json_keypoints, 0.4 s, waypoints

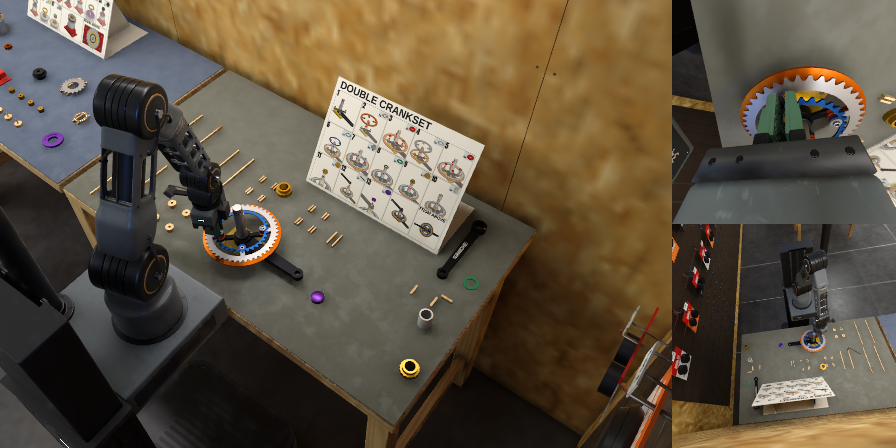R 333 77 73, 0 0 -100, 91 42 0, 8. Base. Camera -278 -723 1273, 51 36 -78, 58 -82 0
{"arm": {"points": [332.9, 77.7, 193.3, 320.5, 71.6, 73.3, 345.6, 83.1, 73.3]}, "base": [0.0, 0.0, 0.000]}

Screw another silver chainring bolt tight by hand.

{"arm": {"points": [343.0, 78.4, 193.2, 333.1, 80.4, 73.2, 352.8, 75.9, 73.2]}, "base": [-0.2, 0.0, 0.000]}
